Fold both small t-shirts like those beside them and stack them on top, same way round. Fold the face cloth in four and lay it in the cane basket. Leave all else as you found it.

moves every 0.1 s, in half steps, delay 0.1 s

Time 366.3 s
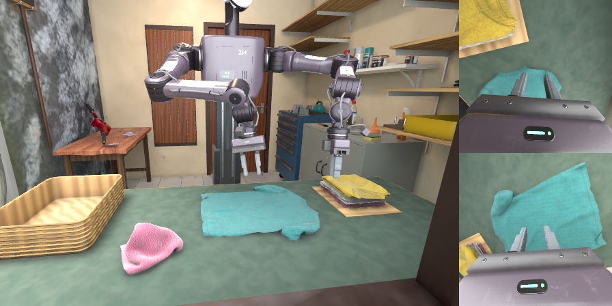C516 R522576442514597481405519524035e439500468 L592576439499599490485490402037e620482509

R467490481509526498500e491470490 L471490483501494499500
R464490481507528499500e491470490 L470490482503492500500
R466490480507528499500e492472491 L470490482503492500500
R467490479508528500500e493472493 L470490482501494501500
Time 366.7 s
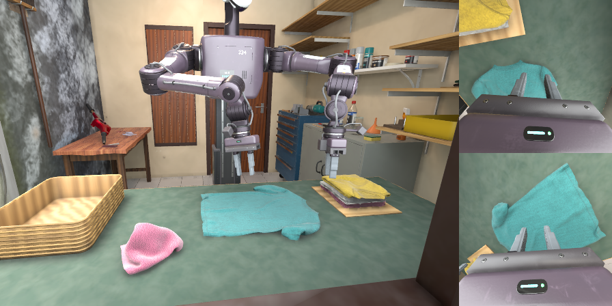C516 R514574436512598484413518547035e436493466 L585574434500600492491492401037e615482503

R466490480508528500500e496472493 L470488482501494501500
R467490481507530499500e493470493 L470490482503492500500
R467492481507530499500e496472493 L470490482503492500500
R467490479508528500500e497474494 L471490483503492500500
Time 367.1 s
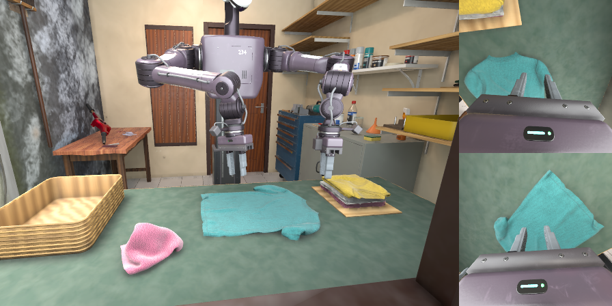C516 R507572432509599488426515566035e433487465 L579572429499600494496494400037e610482498

R467490479507528502500e499476496 L471490483503494500500
R467490481507528502500e500486497 L471490483503494500500
R467490481507528502500e497492500 L470490482501492499503
R466490480506528500500e502484496 L470490482501492499500
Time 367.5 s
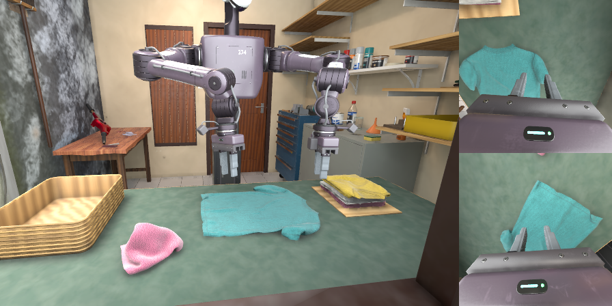C516 R501570427506599492440510579035e432483464 L574570425500600496501496400037e603481492

R466490480506530500500e502480496 L471490483503492500500e457492474
R467490481506530503500e504486496 L471490483503494500500e453484472
R468490480506528503500e509486495 L471490483503494500500e449482471
R468490480506528503500e509480495 L471490483503492500500e447482475
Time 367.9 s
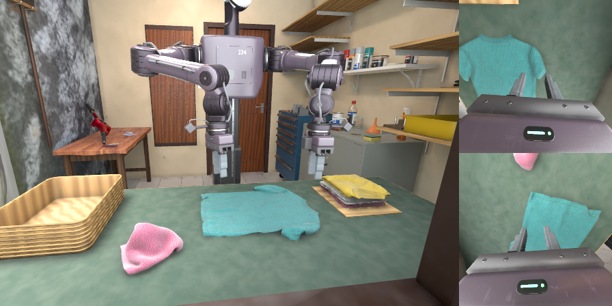C516 R494569422503600495460506591035e431479464 L567569420500600498506498400040e594478487

R468490480506528503500e512478495 L472490485501492499500e449484476
R472492485504526502500e512478495 L475490485500494500500e453490478
R477492486504522502500e513480496 L478492488501496501500e453494481
R481492491503516503500e514486495 L485492492501496501500e460496485
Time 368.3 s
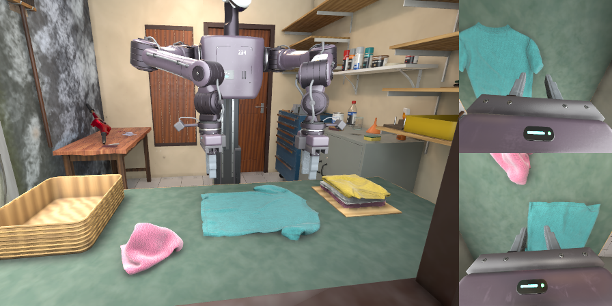C516 R487567418501600499479502598035e432474463 L561567416500600499512499401040e586475483

R487494495501512501500e512490495 L489494497500496500500e469498490
hold
R499498501 L498498504
hold
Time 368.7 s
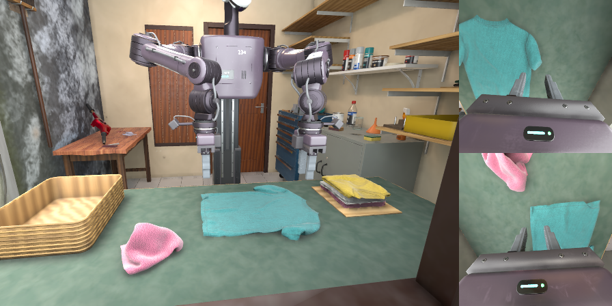C516 R485566416500600500486500599035e432472463 L559566415500600500514500401040e583474482

hold
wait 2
R501500504 L501500507
L502500509
R503498503
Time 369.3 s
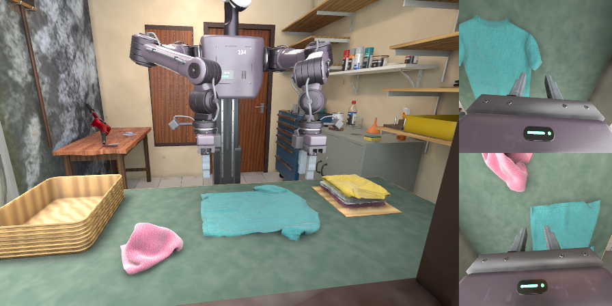C516 R485566416500600500486500599035e432472463 L560566415500600500514500401040e584474482

hold
hold
hold
R498502504 L501502504
R498512504e509514498 L501512504e485516495
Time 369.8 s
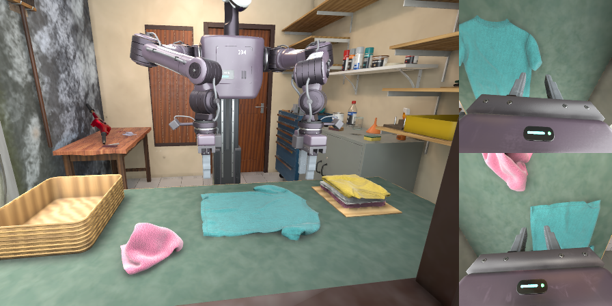C516 R485567416500600500486500599035e433473463 L560567415500600500514500401040e584475482

R500526503e511526498 L500526506e485528495
R500534503e513534496 L498534504e485534495
R500536503e509538498 L500536503e485538495
R501534504e510538499 L500534503e487540495
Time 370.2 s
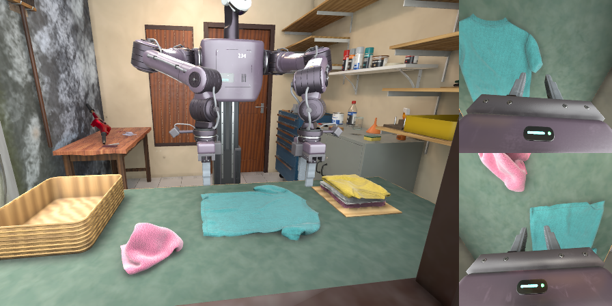C516 R485574416500600500486500599035e433479463 L560574415500600500514500401040e583481482

R501530504e510536499 L501530504e489538497
R500526503e509532498 L503526506e489532497
R500524503e509528498 L501524507e489530497
R500520503e509524498 L500520506e487526495
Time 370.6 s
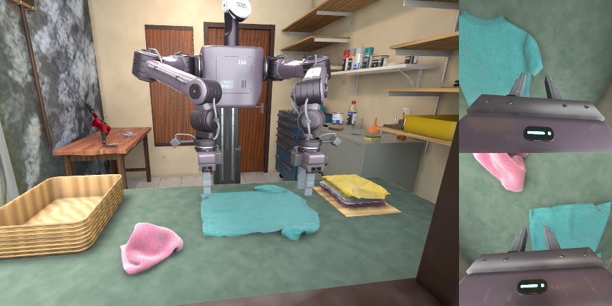C516 R485581416500600500486500599035e433486463 L560581415500600500514500401040e583488482

R500520503e510526496 L500520503e487528495
R500528503e509534498 L500528503e487534495
R500532503e509536498 L500532506e487538495
R500528503e509530498 L500528506e487532495
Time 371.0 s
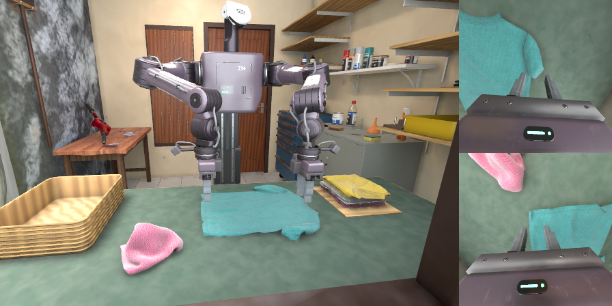C516 R485587416500600500486500599035e433492463 L560587415500600500514500401040e583494482

R500522503e509526498 L501522504e487528495
R500520506e509526498 L501520504e487528495
R498516504e509522498 L500516506e487524495
R500512503e509516498 L501512504e487518495
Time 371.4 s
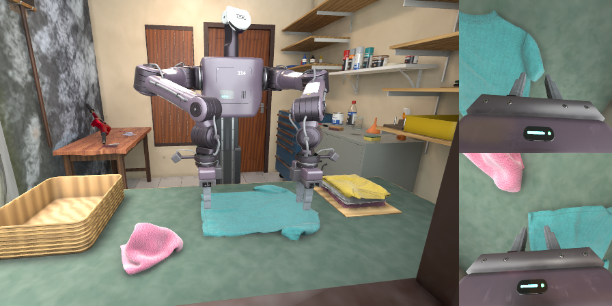C516 R485592416500600500486500599035e433497463 L560592415500600500514500401040e583499482

R500516503e509518498 L501516504e487520495
R500518503e509522498 L498516504e487522495
R500518503e509524498 L500518503e487524495
R500518503e509526498 L501518504e489526497
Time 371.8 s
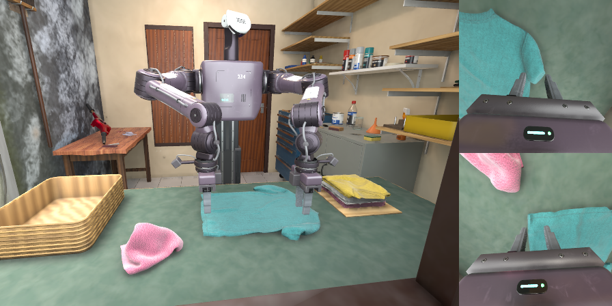C516 R485596416500600500486500599035e433501463 L560596415500600500514500401040e583503482

R500512503e509518498 L500512506e490520495
Re506512497 L501504504e492514497
Re506508497 Le490508495
hold
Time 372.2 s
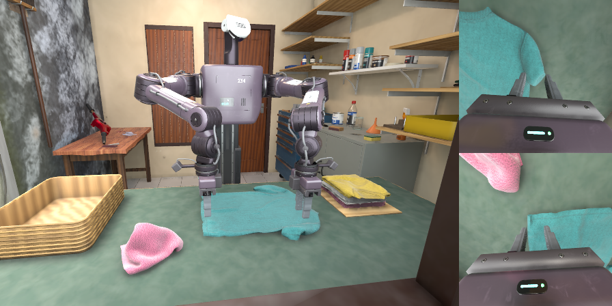C516 R485598416500600500486500599035e433504463 L560598415500600500514500401040e584505482

hold
hold
R500506500 L503504506
R501510499500500500496 L507510505501500499497
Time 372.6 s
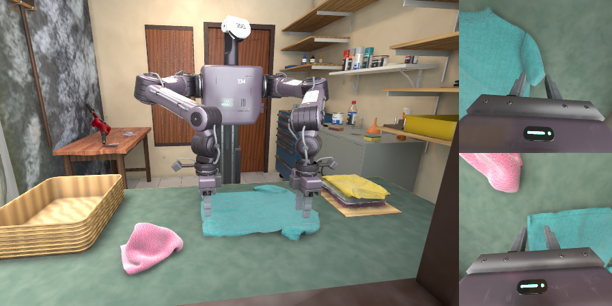C516 R485598416500600500486500599035e433504463 L560598415500600500514500401040e584505482

R500516497e522502494 L510518502
R502524496501502501495e527506497 L513524502
R500530494e527520494 L511530503
R501536499 L510532505
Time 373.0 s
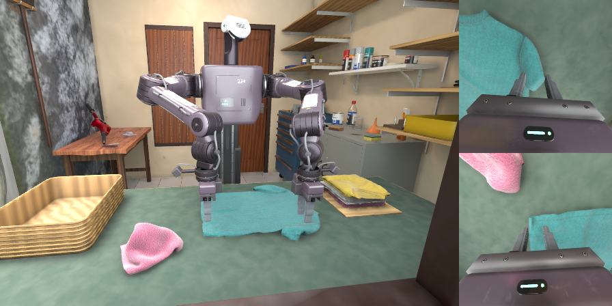C516 R485603414500600501487499599030e436506462 L562603415500600500514500401037e582509482

R500534500 L506532503
R499534501 L501534504
R498534504 L497530506
R500528503 L500526506
